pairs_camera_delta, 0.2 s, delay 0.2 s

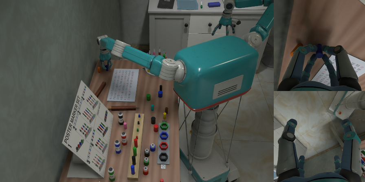R 593 -399 1914, 3 73 68, -99 10 -6, 126, tips 0 -73 123, 72 0 123, 0 72 123, -72 0 123. L -216 -176 1994, 4 74 67, 40 -63 67, 20, tips 0 17 123, 16 0 124, 0 -17 123, -18 0 123. Base. Camera 1259, -4 -73 -68

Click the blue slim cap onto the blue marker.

R: position x=+0 y=+0 z=+0 | L: position x=+0 y=-5 z=-4 grip=-20 thumb thumb_x=+0 thumb_y=-8 thumb_z=-2 index index_x=-10 index_y=+0 index_z=-2 middle middle_x=+0 middle_y=+9 middle_z=-2 ring ring_x=+9 ring_y=+0 ring_z=-2 | base forward=+0 left=+0 turn_left=+0.0
